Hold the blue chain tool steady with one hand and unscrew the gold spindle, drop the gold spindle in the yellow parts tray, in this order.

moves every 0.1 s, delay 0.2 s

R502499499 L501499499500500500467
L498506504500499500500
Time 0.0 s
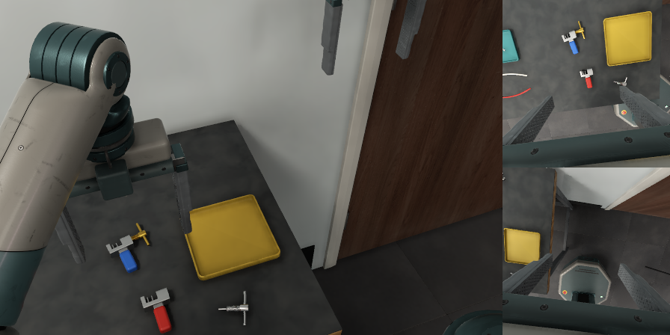C545 R543612419500600500594500534128e620581420 L457632342500600500594500534128e440601268

L493516512500497500500
L487529522500494500500
L482538531500492500500
L479543536501491501500
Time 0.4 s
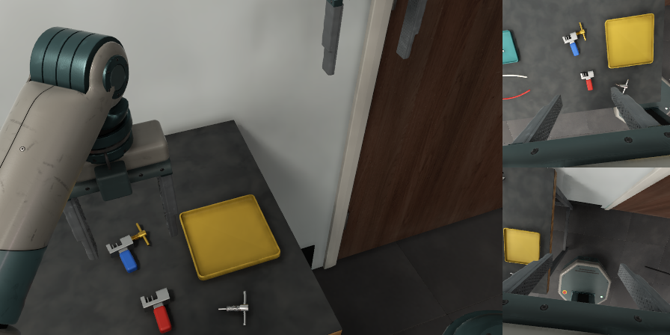C545 R543612418500600500594500534128e620581420 L455635344501600500594500535095e439602269

L477546538501491501500
L478548536501491501500
L479549534501491501500
L482547528501492501500
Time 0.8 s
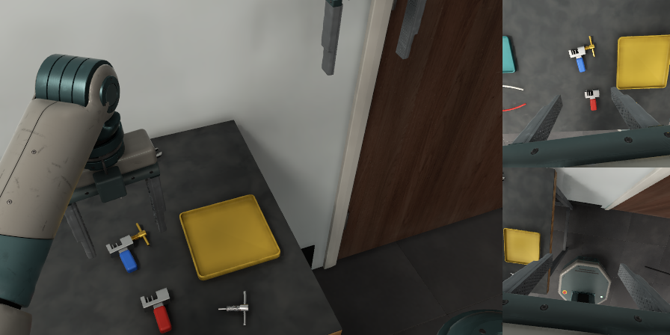C545 R543612419500600500594500534128e620581420 L448649356501600499589500545095e439605275

L486541522501494501500
L492530513501496501500
L497516506
hold
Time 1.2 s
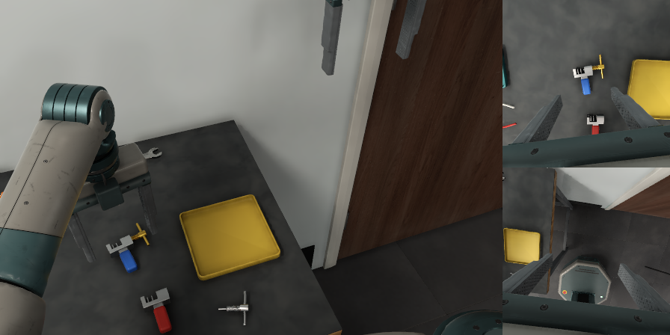C545 R543612419500600500594500534128e620581420 L441665365501600499585500552095e439611281

hold
L501499500
hold
hold
hold
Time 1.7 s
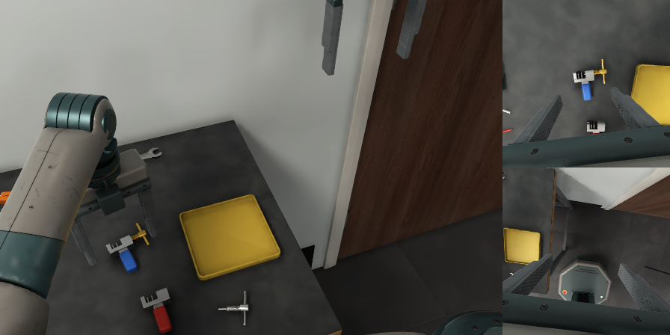C545 R543612418500600500594500534128e620581420 L441668366500600500585500553095e439612282

L502497499
hold
hold
L502498500
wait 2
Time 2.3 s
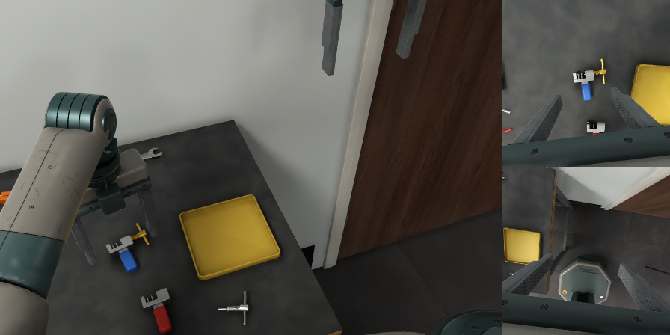C545 R543612418500600500594500534128e620581420 L441668366500600500585500553095e439612282

hold
L501508499500501500460
L501518500500501500460
L500527500500501500460
L500528500
L501523499
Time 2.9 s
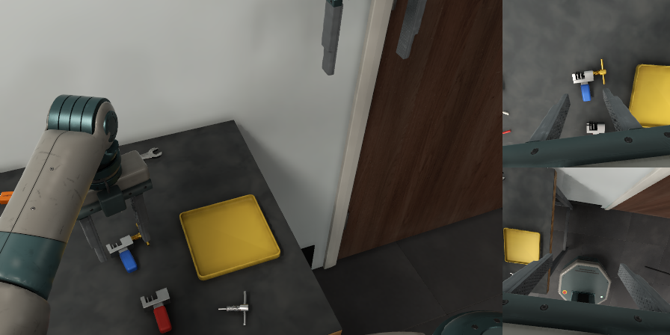C545 R543612418500600500594500534128e620581420 L441670366500600500585500553055e439613282

L501516499
L501508499
hold
hold
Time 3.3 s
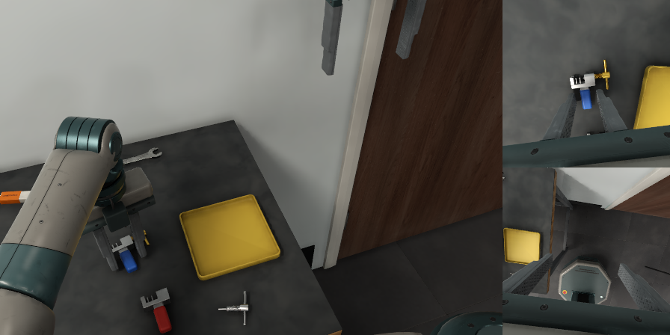C545 R543612418500600500594500534128e620581420 L441678366500600500585500552040e439615281

hold
L501499499500500500460
hold
hold
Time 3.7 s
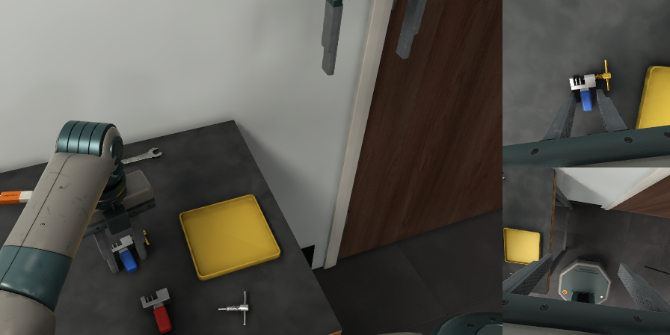C545 R543612418500600500594500534128e620581420 L441680366500600500585500552040e439615281

hold
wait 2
R489507491499500505460e500499500 L503490500501501497500e500495500
R476515482498501510460e503498501 L505482500503502494500
R462523472496501514460e505498501 L509474501505504488500
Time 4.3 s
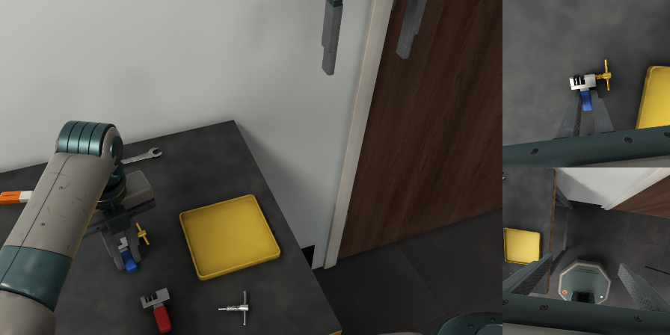C545 R543612418500600500594500534123e620581420 L441680366500600500585500552018e439615281

R455526466495502517472e499506501 L513472500507506484500
R451528462494502519500 L517472500508507481500
R450529461494502520500 L521473500509508480500
R449528461494501520500 L526477500509508480500
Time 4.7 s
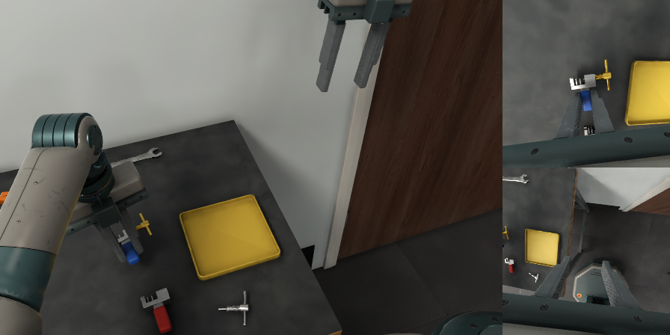C545 R530620410485599496594515532060e621580420 L444672367514599505587485547018e439613279

R449528461494501520500 L530480500508508480500
R449528460494501520500 L533484499508508480500
R449528461494502521500 L534487499508508480500
R449528462494502521500e486546495 L534490498509508480500e500502497
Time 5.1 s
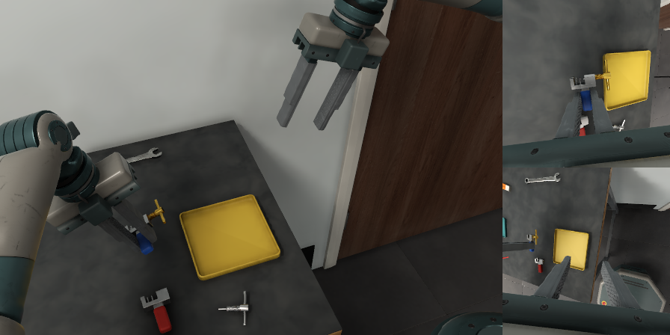C545 R513630397464593490588537529060e617591421 L452665367537592512584461537018e439611275

R449529463495502521500 L534493497509507480500
R450530467495501520500 L532494497508507481500
R453530470495501519500 L528495498507506483500
R460528477496501514500 L519496499
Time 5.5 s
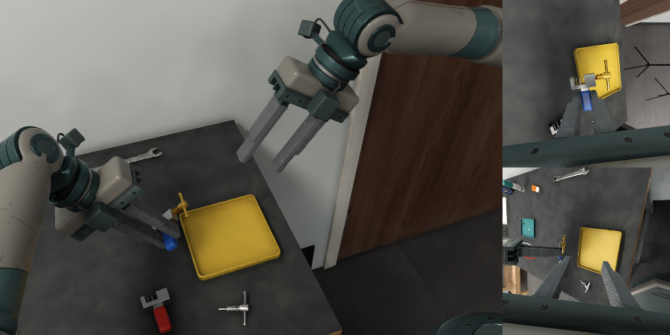C545 R496640385444582485578558524060e613605420 L463663367558580517576440525018e439612272

R469524484497501510500
R481515491 L504498499501500498500
hold
R498501498
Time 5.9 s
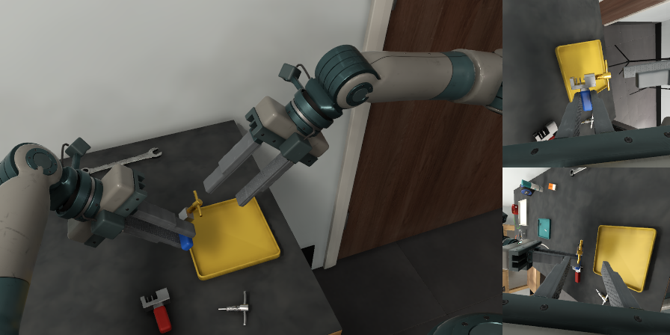C545 R483649377433572482569570520060e607620415 L469662367568571518569430518018e440613271

hold
R501499499
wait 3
R503498498
hold
hold
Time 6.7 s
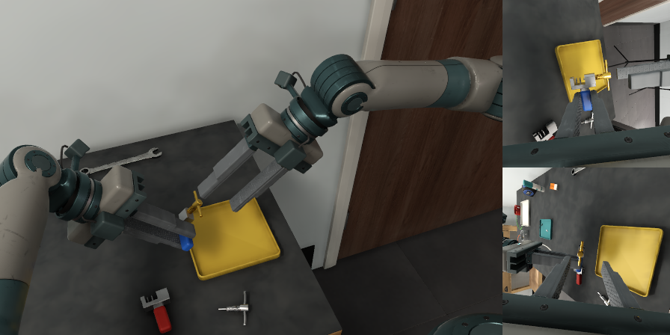C545 R481650377431571482568571520060e606623414 L469662366568571518568429518018e440613271

hold
hold
R505507493
R508516489
R509527491e505517499
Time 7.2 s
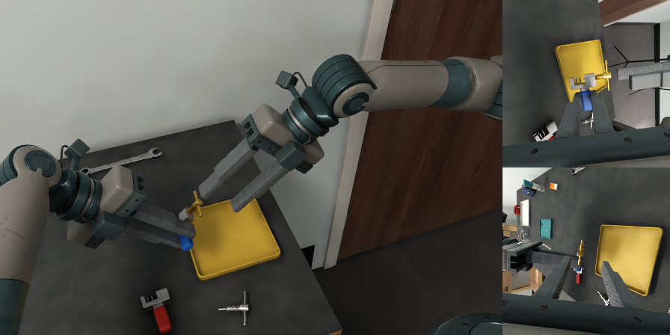C545 R482650376431571482568571520060e606622414 L469662366568571518568429518018e440613271

R505532500e507519499
R499530513
R494525523
R489513528
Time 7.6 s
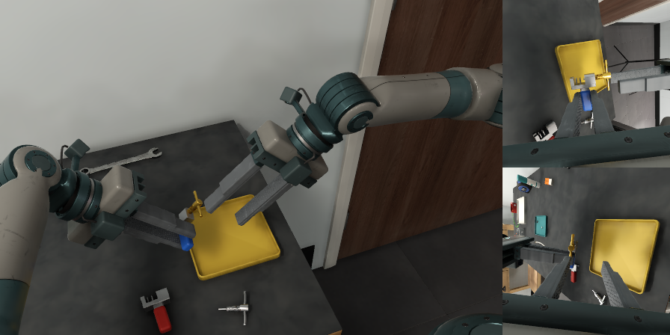C545 R484657374431571482568571520060e608627414 L469662366568571518568429518018e440613271

R485503527
R483491520
R482485511
R484481498
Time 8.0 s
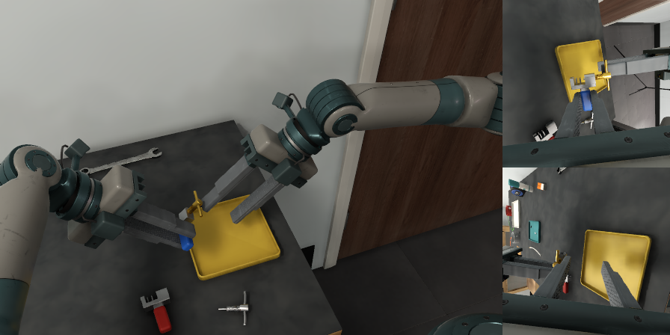C545 R480664382432571482568571520060e608630414 L469662367568571518568429518018e440613271

R487482487
R494486476
R501491471e491494496
R510498470
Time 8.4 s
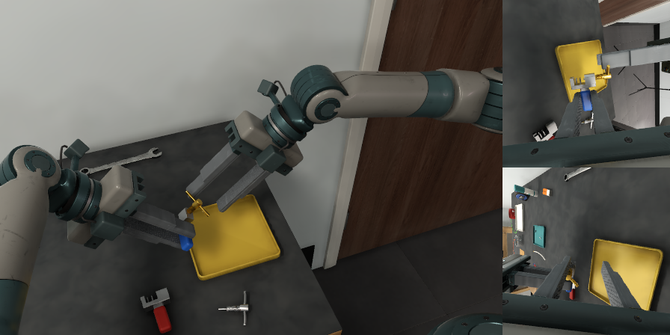C545 R474659384432571482568571520060e603626411 L469662366568571518568429518018e440613270

R515505473
R519512482
R520515494
R517516508
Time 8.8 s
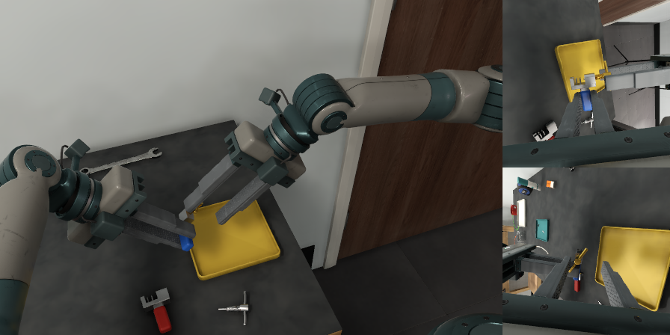C545 R476658374431571482568571520060e602626411 L469662366568571518568429518018e440613271

R513514518
R505508526
R498502530
R490494528
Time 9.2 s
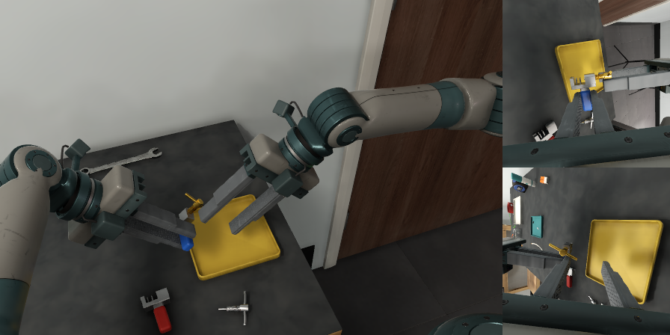C545 R481663375431570482568571520060e607630413 L469662366568571518568429518018e440613271

R485488521
R483483509e483484495
R484481497
R489482485 L502498499500501500500
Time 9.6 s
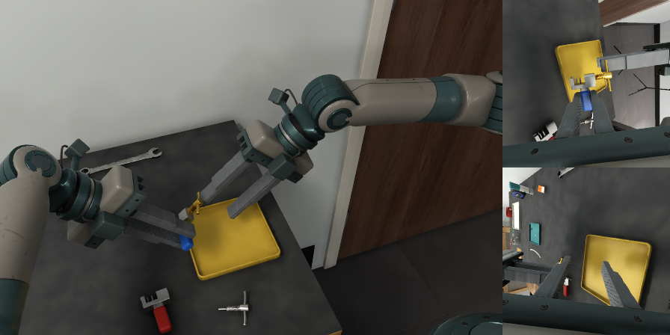C545 R479663384432571482568571520060e607629413 L469662366568571518568429518018e440613270

R495485475
R503492470
R510500469
R516507475
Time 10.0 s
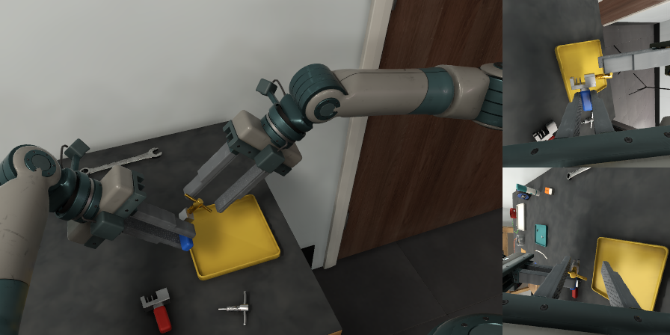C545 R474657381432571482568571520060e602624412 L469662366569571518568429518018e440613271

R519512483
R519515497
R517516508
R511513520
